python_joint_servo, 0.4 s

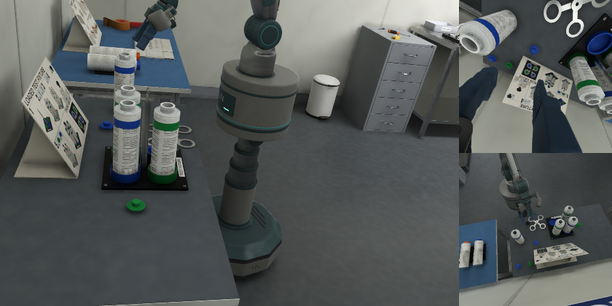R joints 4 9 128 1 14 0, 541 -34 1109, 49 -3 -87, 8 100 1, 66. Torso joints 254. Base. Camera 1080 1515 1584, -48 -74 -48, -87 47 15
arm.servo_j([0.068, 0.163, 2.230, 0.017, 0.236, -0.001])
arm.gripper.move(0.066)
torso.move(0.254)
base.move(0.000, 0.000, 0.000)

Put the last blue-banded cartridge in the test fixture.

arm.servo_j([0.258, 0.228, 2.203, -0.042, 0.206, 0.057])
